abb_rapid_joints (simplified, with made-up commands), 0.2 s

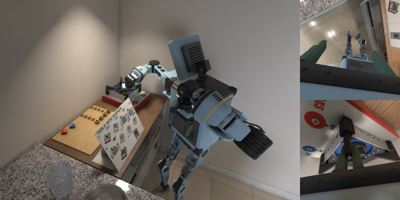R joints 94 107 -90 130 -116 103 -52, 215 -588 1040, -14 -48 -86, 96 -27 0, 12. L joints 134 41 -83 112 125 -105 78, 326 166 1287, 0 0 -100, 0 -100 0, 110. Torso joints 505. Base. Camera 834 578 1825, -51 -67 -54, -83 55 10
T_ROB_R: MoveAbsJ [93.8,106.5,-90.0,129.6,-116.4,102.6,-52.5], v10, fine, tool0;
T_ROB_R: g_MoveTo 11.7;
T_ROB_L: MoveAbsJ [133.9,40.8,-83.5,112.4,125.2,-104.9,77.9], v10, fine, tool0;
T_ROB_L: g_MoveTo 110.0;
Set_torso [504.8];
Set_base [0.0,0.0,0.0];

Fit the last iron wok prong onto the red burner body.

T_ROB_R: MoveAbsJ [93.6,106.4,-90.3,129.6,-116.6,102.4,-52.2], v20, fine, tool0;
T_ROB_R: g_MoveTo 0.0;
Set_base [0.1,0.1,0.0];
